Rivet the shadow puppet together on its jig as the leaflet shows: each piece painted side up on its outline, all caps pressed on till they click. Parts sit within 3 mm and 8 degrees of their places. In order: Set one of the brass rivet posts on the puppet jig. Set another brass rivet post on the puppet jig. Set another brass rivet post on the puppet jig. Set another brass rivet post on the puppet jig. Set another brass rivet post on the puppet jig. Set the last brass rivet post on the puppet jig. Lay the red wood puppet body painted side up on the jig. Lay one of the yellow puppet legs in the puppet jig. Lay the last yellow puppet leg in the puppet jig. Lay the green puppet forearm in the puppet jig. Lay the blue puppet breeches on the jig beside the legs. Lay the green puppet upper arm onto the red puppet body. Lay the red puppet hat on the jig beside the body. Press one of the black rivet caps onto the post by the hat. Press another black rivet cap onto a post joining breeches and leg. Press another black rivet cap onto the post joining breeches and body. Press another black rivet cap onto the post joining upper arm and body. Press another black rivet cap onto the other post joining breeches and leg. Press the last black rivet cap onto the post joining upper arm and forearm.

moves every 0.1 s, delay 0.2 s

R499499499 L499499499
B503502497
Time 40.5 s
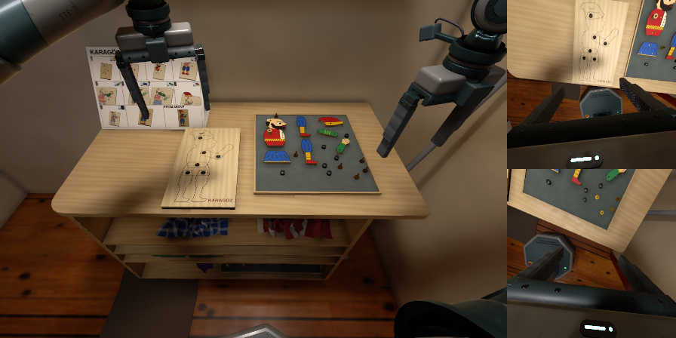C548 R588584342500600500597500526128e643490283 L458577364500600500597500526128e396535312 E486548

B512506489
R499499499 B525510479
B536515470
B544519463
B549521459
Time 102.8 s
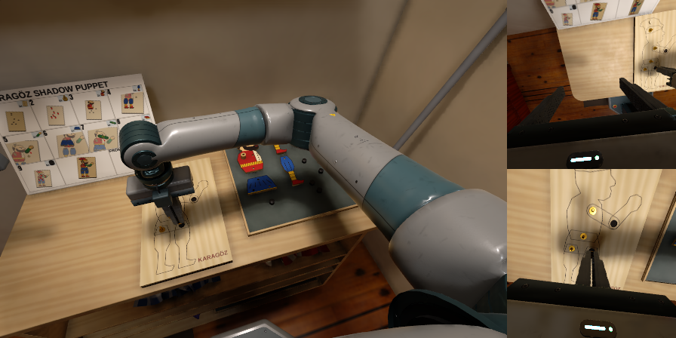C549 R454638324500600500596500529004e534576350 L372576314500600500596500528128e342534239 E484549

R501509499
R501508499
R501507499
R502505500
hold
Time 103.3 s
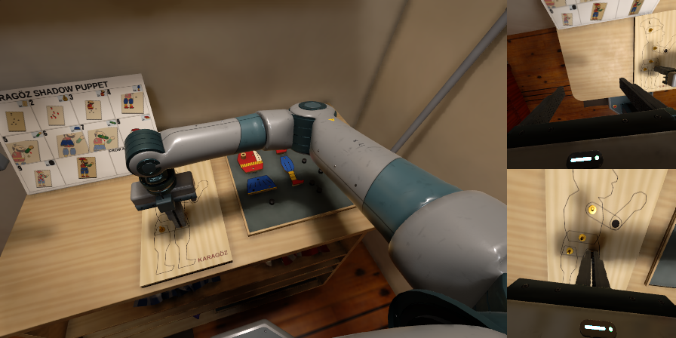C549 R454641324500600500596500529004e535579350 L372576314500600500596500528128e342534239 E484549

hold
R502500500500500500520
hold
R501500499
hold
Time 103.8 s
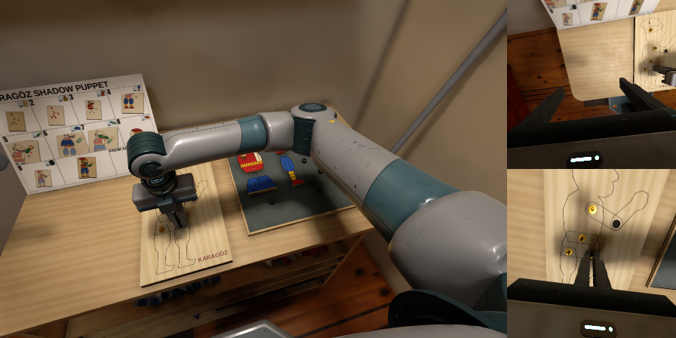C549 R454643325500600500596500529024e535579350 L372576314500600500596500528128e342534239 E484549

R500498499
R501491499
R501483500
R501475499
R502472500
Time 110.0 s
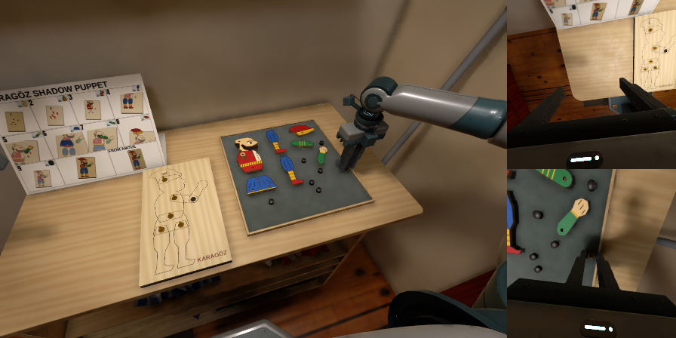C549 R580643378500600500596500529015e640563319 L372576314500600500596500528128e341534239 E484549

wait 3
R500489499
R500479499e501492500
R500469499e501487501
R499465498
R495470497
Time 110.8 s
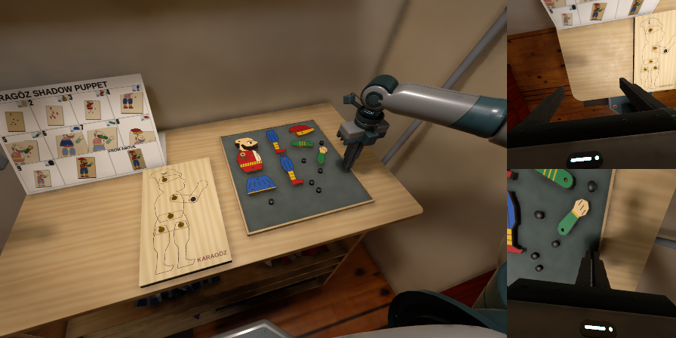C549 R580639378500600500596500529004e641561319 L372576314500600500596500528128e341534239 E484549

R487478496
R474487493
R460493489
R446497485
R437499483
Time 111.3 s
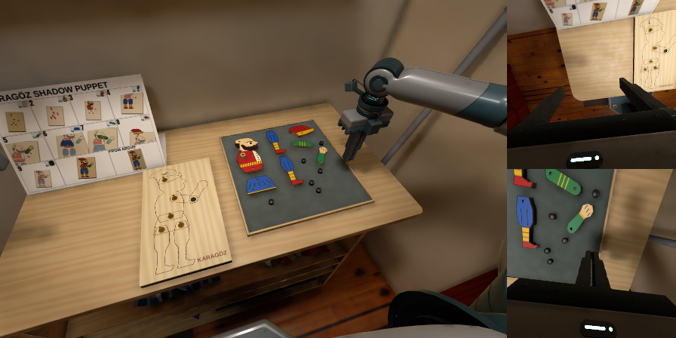C549 R575630377500600500596500528004e638559322 L372576314500600500596500528128e341535239 E484549

R432499482e464508533
R431499481e460507534
R430499481e455507535
R430499480e452508534
R430499481
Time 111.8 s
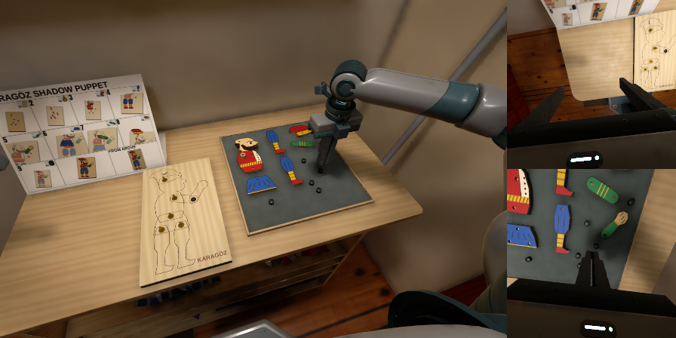C549 R550630371500600500596500528004e625562334 L372576314500600500596500528128e341535239 E484549

R430499481
R430499481
R430499481
R430499481
R430499481e435505523
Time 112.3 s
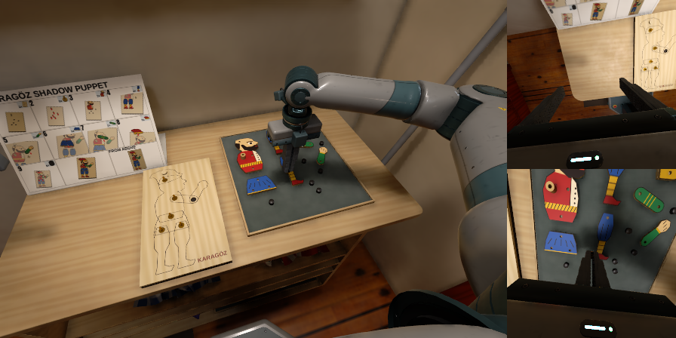C549 R520630363501600500596500529004e603566346 L372577314500600500596500528128e341535238 E484549

R430499480
R431498481
R431498480
R431499481
R430499481
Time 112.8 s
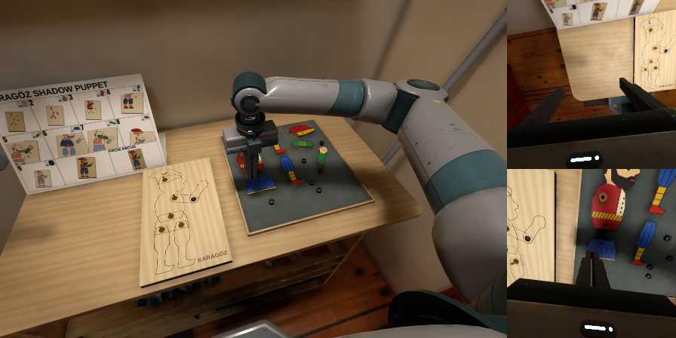C549 R496630356501600500596499528004e577567354 L372576313500600500596500528128e342534238 E484549

R431500481
R435505482e436502499
R442510484e443504496
R455514487
R468514491
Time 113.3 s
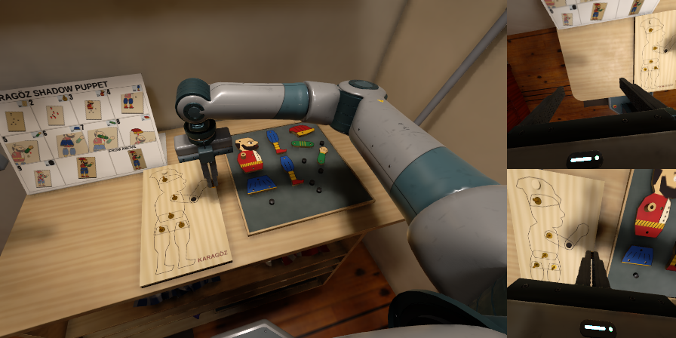C549 R469631349501600499596499529004e551569355 L372576313500600500596500528128e342534239 E484549

R482510494
hold
hold
hold
hold
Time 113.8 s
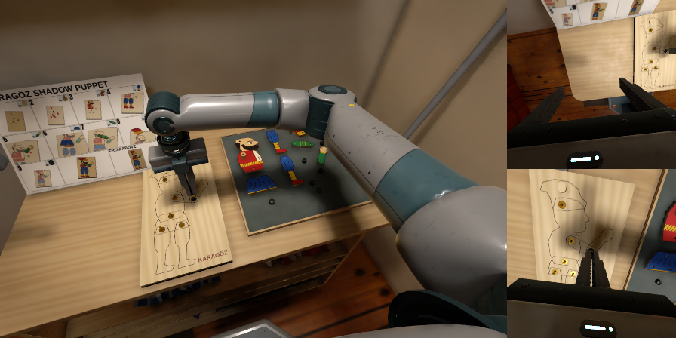C549 R458635346500600500596500529004e543571353 L372576313500600500596500528128e342534239 E484549

hold
hold
hold
R502499499
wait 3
R501505500
R501511500
R501514499
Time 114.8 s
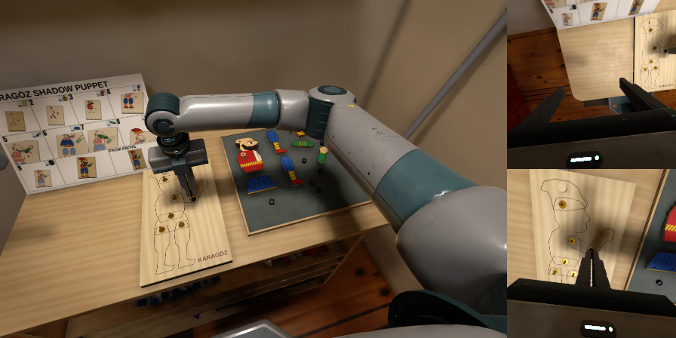C549 R458635346500600500596500529004e543571353 L372576313500600500596500528128e342534239 E484549

R501513499
R501510499
R501509500
R501508500
R501507499
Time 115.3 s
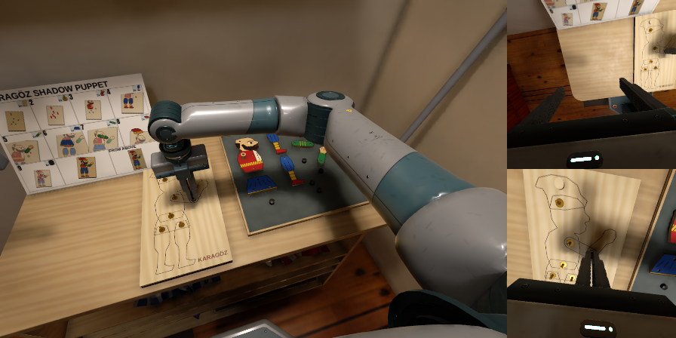C549 R458641346500600500596500529004e543574352 L372576313500600500596500528128e342534239 E484549

R501505499
hold
hold
R501501499500500500525
hold
hold
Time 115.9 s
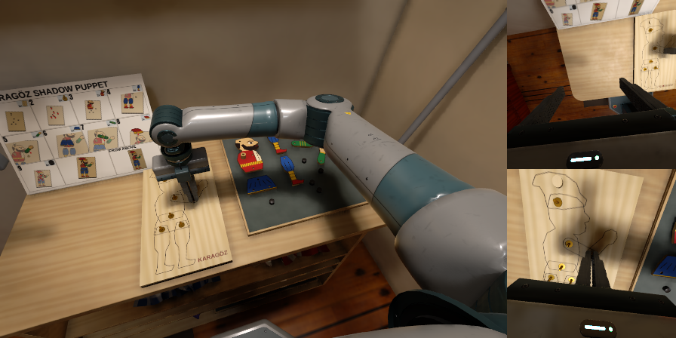C549 R458642346500600500596500529004e543575352 L372576314500600500596500528128e342534239 E484549

R501499500
R501497500
R501490500
R501483500
R501475499
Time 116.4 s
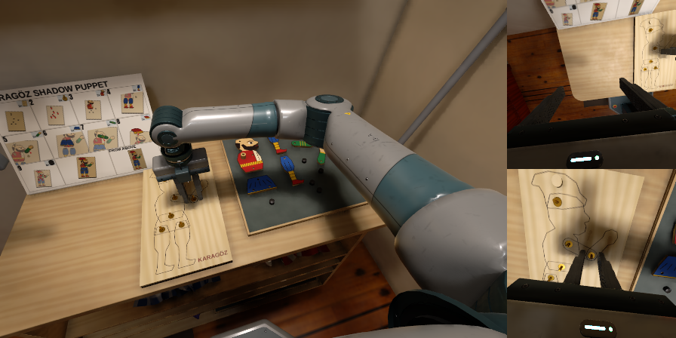C549 R458642346500600500596500529029e543575352 L372576313500600500596500528128e342534239 E484549

R502472499
R505475503
R510482510
R519489521
R528495531
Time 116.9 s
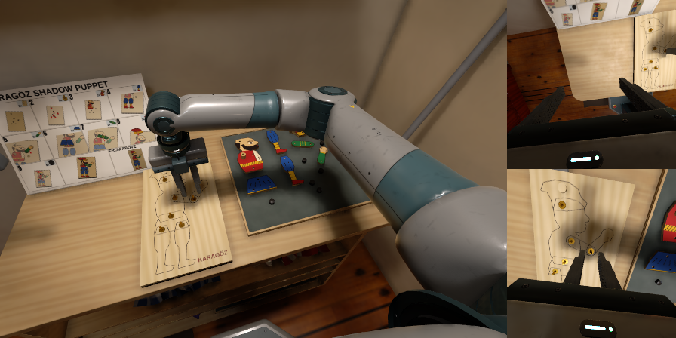C549 R459633347500600500596500529029e544570354 L372576314500600500596500528128e342534239 E484549

R536497541
R541499546e537492504
R544499550
R545499551
R545499551
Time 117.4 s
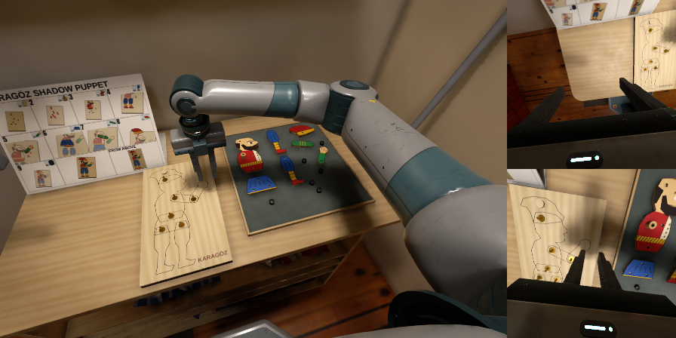C549 R472632362500600500596500529029e557568355 L372576313500600500596500528128e342534239 E484549

R545499551
R543503549501501500500
R540507545
R532510535
R523510525
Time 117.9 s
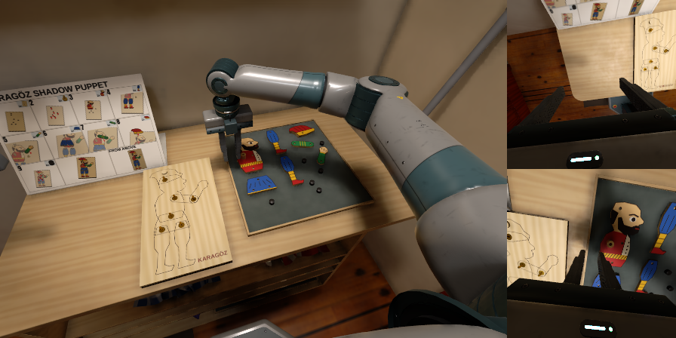C549 R489634384500600500596500528029e569567355 L372576313500600500596500528128e342534238 E484549

R513507515
hold
R503501502
hold
hold
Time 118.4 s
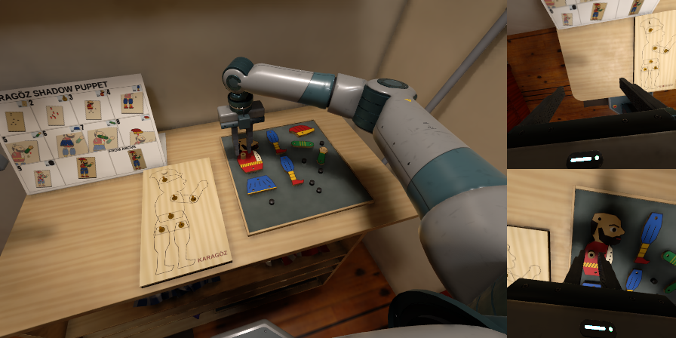C549 R494636389500600500596500528029e572568355 L372576313500600500596500528128e342535238 E484549

R501503499
R501507498500499500500
R501511498
R501512498
R501511499
R501509499
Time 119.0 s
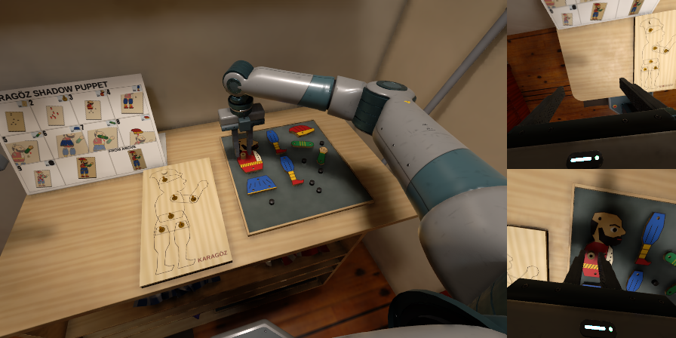C549 R494639389500600500596500529029e572569354 L372576313500600500596500528128e342534238 E484549

hold
hold
hold
hold
R501500499500500501470
hold
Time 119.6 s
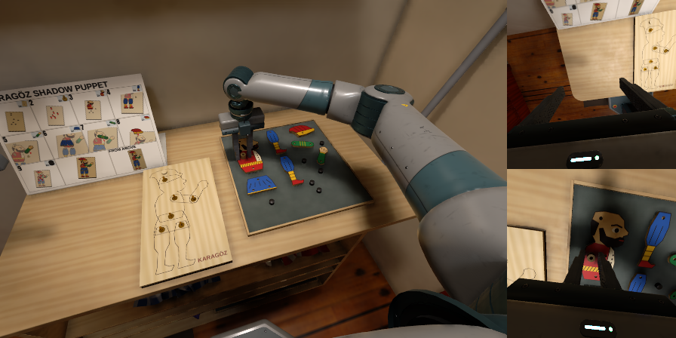C549 R494642388500600500596500529029e572571354 L372576313500600500596500528128e342534238 E484549

R501499500
hold
hold
hold
R501491499
R501482499e498488503
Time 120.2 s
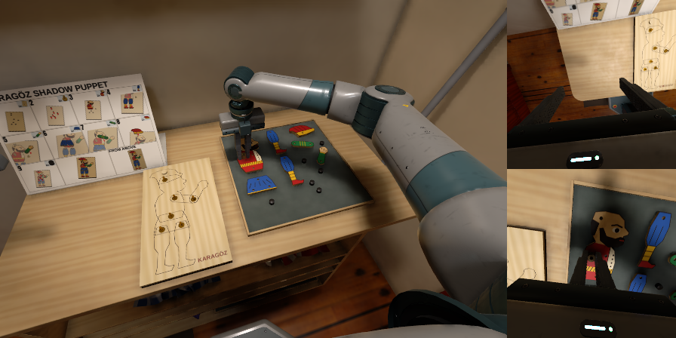C549 R494642389500600500596500529017e572571354 L372576313500600500596500528128e342534238 E484549

R501473499
R500469499
R496473495
R490480491
R480489483
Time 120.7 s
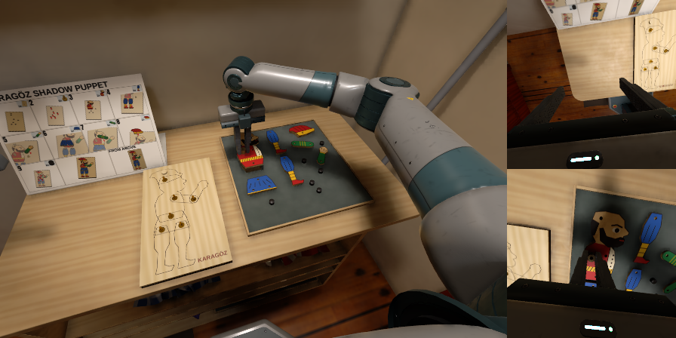C549 R493633388499600500596501529017e572566355 L372576313500600500596500528128e342535238 E484549

R469494475
R460497468
R454498463
R452499461e460503500
R451499460e457502499
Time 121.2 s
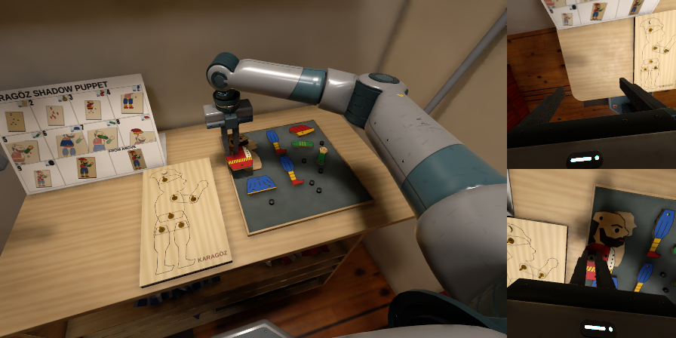C549 R481630379500600500596500529017e564566355 L372576313500600500596500528128e342534238 E484549

R451499460e455501498
R451499460
R451499460
R451499461
R451499461
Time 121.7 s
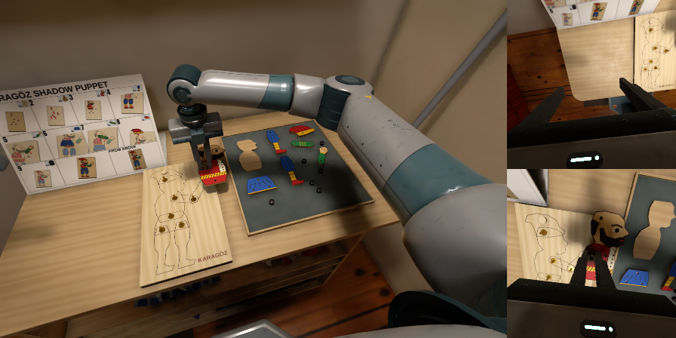C549 R462630364500600500596500529017e547566355 L372577313500600500596500528128e342534238 E484549

R451500461
R452504461
R456508464e452506485
R465511471e462505487
R475511479
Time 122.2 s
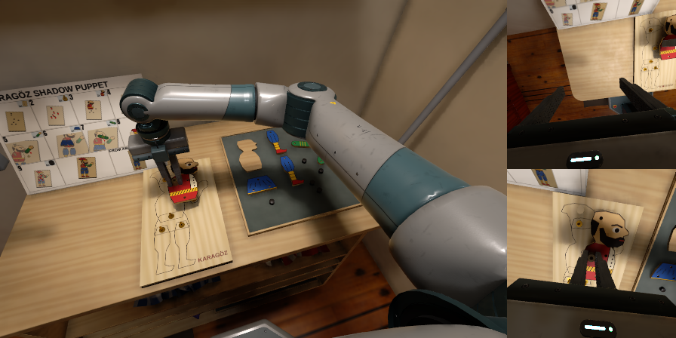C549 R443632349500600500596500529017e528568350 L372576313500600500596500528128e342534239 E484549

R486508488
hold
hold
hold
hold
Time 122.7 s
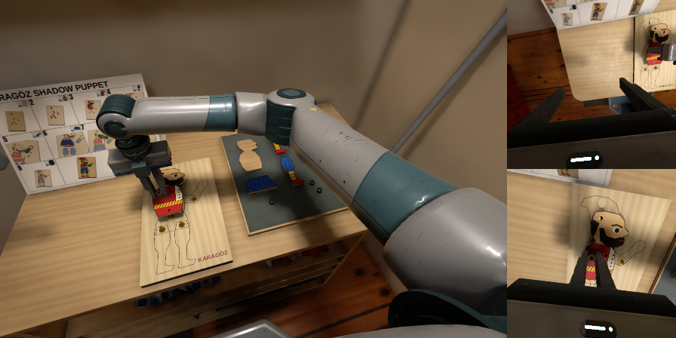C549 R436635343500600500596500529017e522570348 L372576314500600500596500528128e342534239 E484549

R500501499
R500503498
R501505498
R501505499
R501504499
R501504500
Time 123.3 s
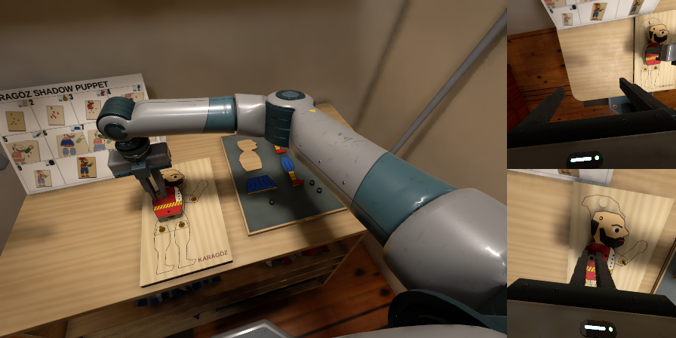C549 R436637343500600500596500529017e521571347 L372576314500600500596500528128e342534239 E484549

R501505499
R501506499
R501507499
R501507499
R501507499
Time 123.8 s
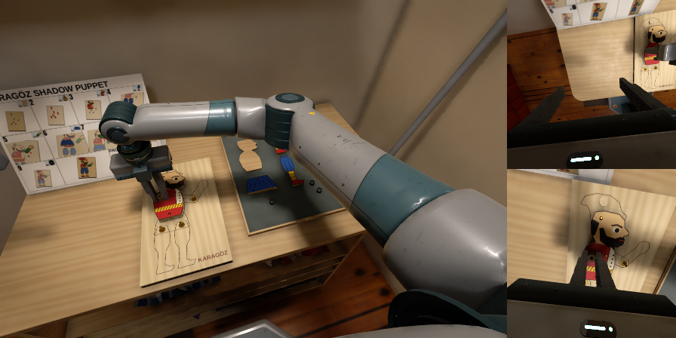C549 R436639343500600500596500529017e521572347 L372576314500600500596500528128e342534239 E484549

R501506499
hold
hold
hold
R501500499500500500514
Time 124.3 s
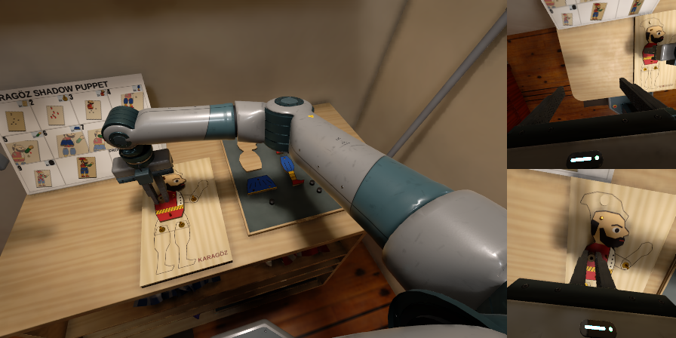C549 R436641343500600500596500529017e521573346 L372576314500600500596500528128e342534239 E484549

R501500499500500500513
hold
hold
R501495500
R501489500
R501481500
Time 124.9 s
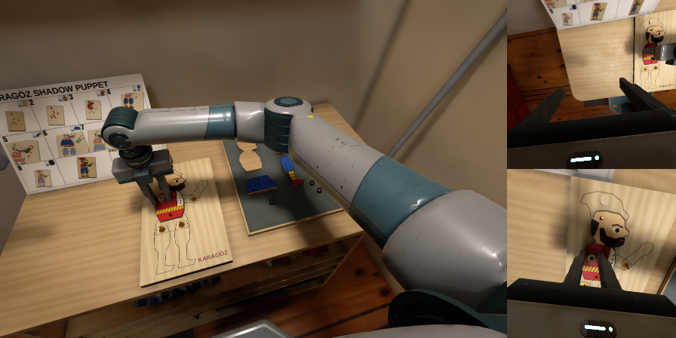C549 R436641343500600500596500529030e521573346 L372576314500600500596500528128e342534239 E484549

R501475499
R504475500
R510480501500501500500
R522487504
R535493508
